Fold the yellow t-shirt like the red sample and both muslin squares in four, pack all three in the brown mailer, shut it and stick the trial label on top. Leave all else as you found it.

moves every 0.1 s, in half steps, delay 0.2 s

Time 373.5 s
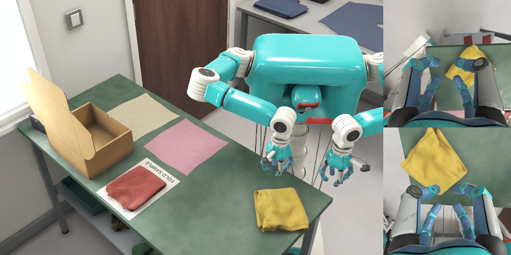C541 R566770505500600500491499600036t500475623i525500623m500525623r475500623e504707542 L612770493500600500499500400036t500525623i524500623m500475623r475500623e679713519

L503498500 B487515601
B486518603
B485520605
B485523609
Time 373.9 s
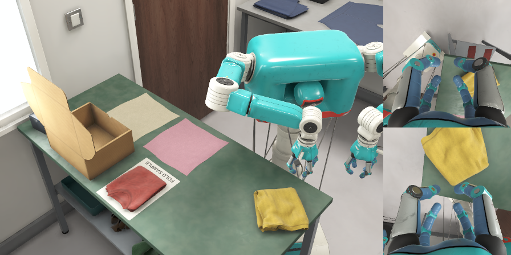C541 R588770504500600500470500595036t500475623i525500623m500525623r475500623e520707527 L636770502500600500521500402036t500525623i524500623m500475623r475500623e695713542

R503498500 L501498502 B484525610
B484528610
B485531608
B485533606
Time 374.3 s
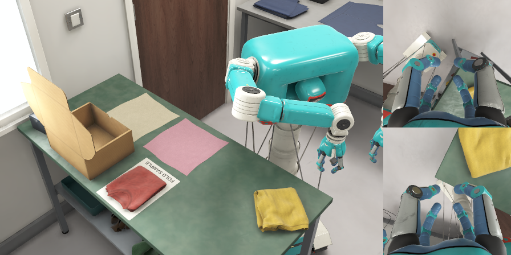C541 R612770508500600500448500586036t500475623i525500623m500525623r475500623e540707514 L659770517500600500544500410036t500525623i524500623m500475623r475500623e707713570

B484536604
B485539600
B485542596
R500498500 B486545589
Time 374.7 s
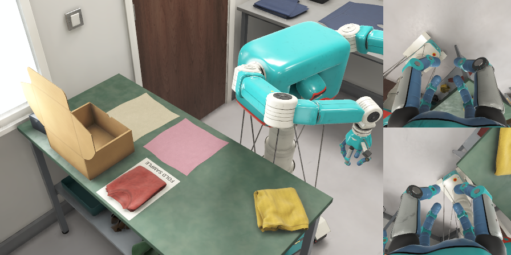C541 R635770516500600500430499571036t500475623i525500623m500525623r475500623e564707505 L678770536500600500564500423036t500525623i524500623m500475623r475500623e713713599

B487547584
B488549575
B488552562
B489554562
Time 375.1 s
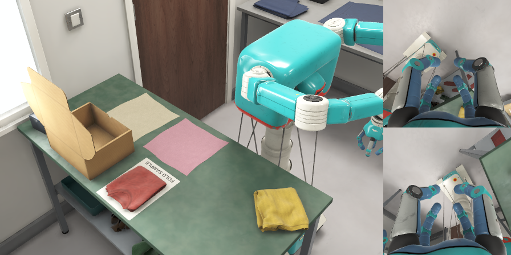C541 R654770528500600500416500555036t500475623i525500623m500525623r475500623e586707502 L692770556501600500579500438036t500525623i524500623m500475623r475500623e712713625

B491555559
B493557554
R497498500 B496558548
B500559540
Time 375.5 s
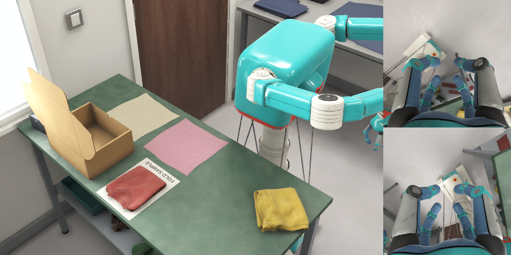C541 R660770535500600500411500546036t500475623i525500623m500525623r475500623e596707502 L695770567500600500584500446036t500525623i524500623m500475623r475500623e709713638

L498496501 B502560530
L503498500 B500561511
L497498495500502500500 B492562500
R487494499 B481560517
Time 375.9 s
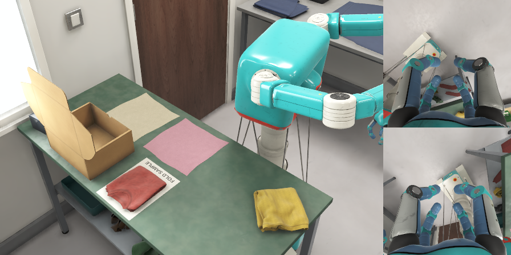C541 R666770542500600500407500538036t500475623i525500623m500525623r475500623e605707503 L699770577501600500589500454036t500525623i524500623m500475623r475500623e706713648

B472558524
L502498506 B465557524
B459556524
B451555524
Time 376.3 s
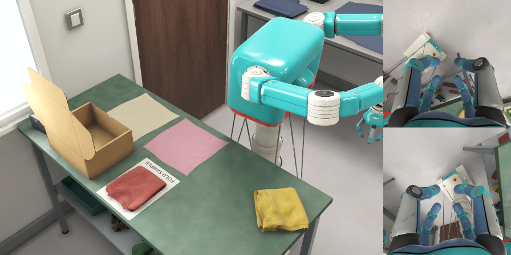C541 R655770545500600500409500542036t500475623i525500623m500525623r475500623e592707509 L688770579500600500586500450036t500525623i524500623m500475623r475500623e698713649

B446554523
B441553523
B437552523
B435550523
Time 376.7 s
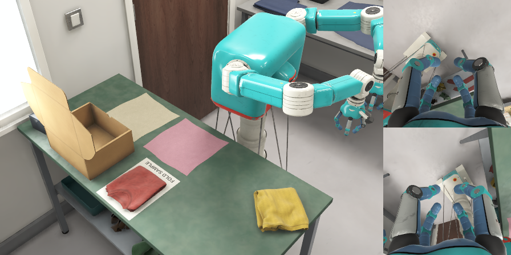C541 R636770558500600500409500542036t500475623i525500623m500525623r475500623e574707522 L670770591500600500586500450036t500525623i524500623m500475623r475500623e680713663

B435549523
B435548523
B437547523
B440546523
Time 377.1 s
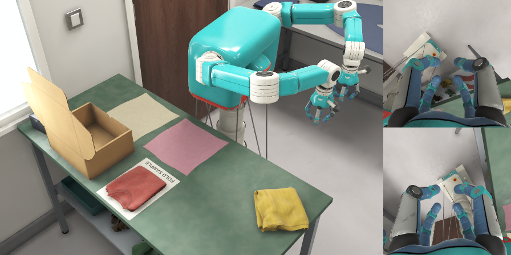C541 R612770575500600500409500542036t500475623i525500623m500525623r475500623e550707539 L646770608500600500586500450036t500525623i524500623m500475623r475500623e656713680

B444545523
B450544522
B457543522
B464543522
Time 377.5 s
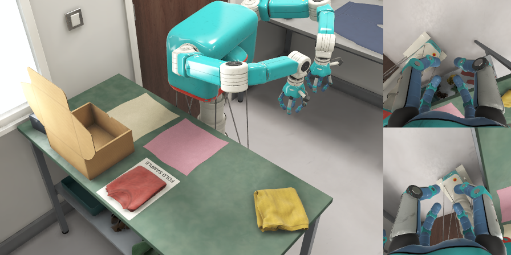C541 R590770591500600500409500542036t500475623i525500623m500525623r475500623e527707555 L624770625501600500586500450036t500525623i524500623m500475623r475500623e634713696

B472542523
R502498499 B481542523
Re500494503 B491542523
B499542522
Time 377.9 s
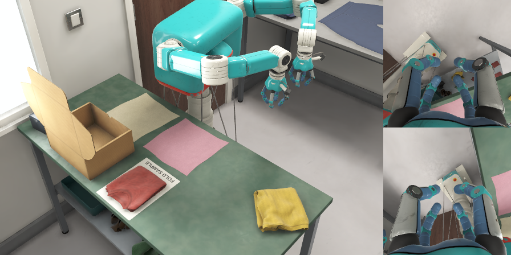C541 R575770601500600500409500542036t500475623i525500623m500525623r475500623e513707565 L609770635501600500586499450036t500525623i524500623m500475623r475500623e620713706

B502542518
L501498502 B504543498
R494496499 L493496497 B505543483
B505543470
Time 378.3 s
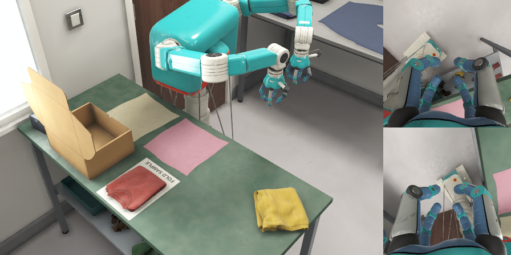C541 R576770605500600500408500539036t500475623i525500623m500525623r475500623e514706568 L609770640500600500588500452036t500525623i524500623m500475623r475500623e616713711

R497498500 B504542461
L497498500 B504540461
B504538463
B504537450
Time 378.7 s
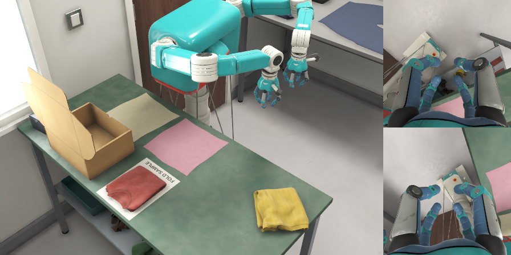C541 R567770599500600500412500548036t500475623i525500623m500525623r475500623e502706568 L603770631500600500583500444036t500525623i524500623m500475623r475500623e618713701

R496496501 L497498500 B503536441
B503533441
R500498500 L500498500 B503531437
R503498500 B502530425
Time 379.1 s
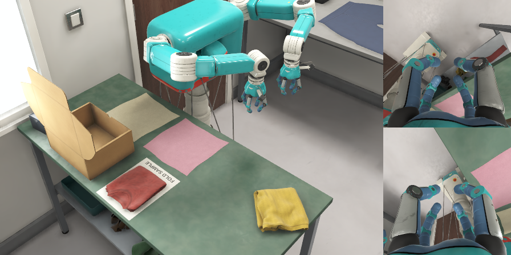C541 R553770592500600500420500560036t500475623i525500623m500525623r475500623e484706571 L593770618501600500574500432036t500525623i524500623m500475623r475500623e618713685

B501528419
L494496499 B499524423
B499521422
B498518419
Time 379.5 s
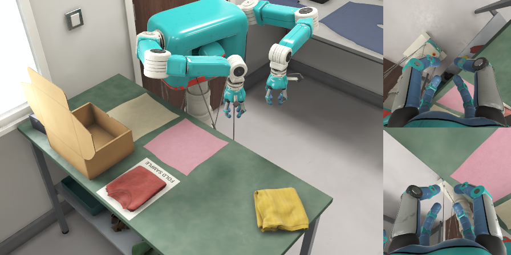C541 R532770584500600500434500575036t500475623i525500623m500525623r475500623e460706579 L576770601501600500558500419036t500525623i524500623m500475623r475500623e615713662

R497498500 B497515418
B497511418
B497508421
R502498499 B498505422
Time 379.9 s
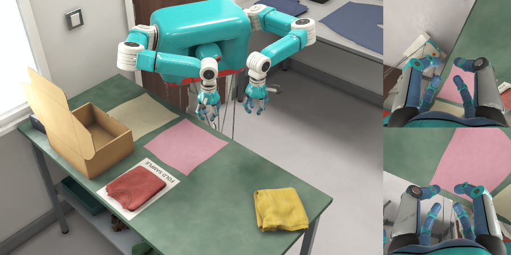C541 R506770582500600500455500589036t500475623i525500623m500525623r475500623e435706594 L553770587500600500537500407036t500525623i524500623m500475623r475500623e606713637

B498501423
B499499425
R500498503 B500495430
L500498500 B500493435
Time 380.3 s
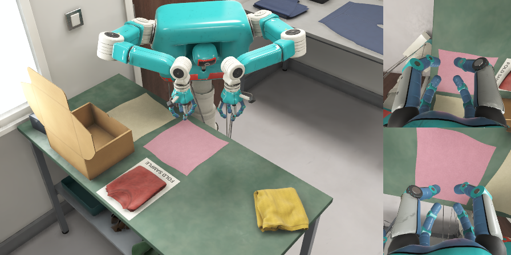C541 R481770586500600500477500597036t500475623i525500623m500525623r475500623e415706614 L529770580500600500514500401036t500525623i524500623m500475623r475500623e591713616

B501490438
B501488442
B501486451
B501483458
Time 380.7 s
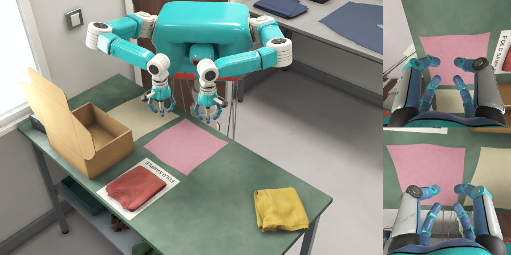C541 R461770593500600500497500600036t500475623i525500623m500525623r475500623e402706634 L506770578500600500493500400036t500525623i524500623m500475623r475500623e574713600

B500481466
B499480475
R504496502 B498478477
B498477482
